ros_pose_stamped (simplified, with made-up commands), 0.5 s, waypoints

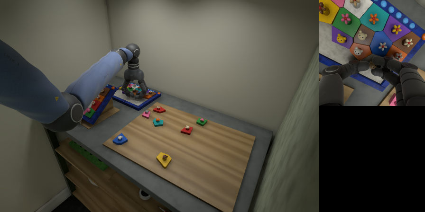R 863 -334 27, 0 -1 -100, 9 -100 1, 4, tips 0 -17 159, 15 10 159, -15 9 160. Base. Camera -20 -671 563, 82 18 -54, 23 -97 2
pose: {position: {x: 0.8627, y: -0.3339, z: 0.0269}, orientation: {x: 0.999, y: 0.044, z: 0.001, w: 0.003}}
gripper: {position: 0.0037}
thumb: {thumb_x: 0.0000, thumb_y: -0.0168, thumb_z: 0.1585}
index: {index_x: 0.0152, index_y: 0.0097, index_z: 0.1594}
middle: {middle_x: -0.0152, middle_y: 0.0091, middle_z: 0.1600}
base: {forward: 0.0000, left: 0.0000, turn_left: 0.000}

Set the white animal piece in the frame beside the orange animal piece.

pose: {position: {x: 0.8628, y: -0.3336, z: 0.0281}, orientation: {x: 0.999, y: 0.044, z: 0.001, w: 0.004}}
gripper: {position: 0.0108}
thumb: {thumb_x: 0.0000, thumb_y: -0.0213, thumb_z: 0.1587}
index: {index_x: 0.0152, index_y: 0.0136, index_z: 0.1597}
middle: {middle_x: -0.0152, middle_y: 0.0131, middle_z: 0.1602}
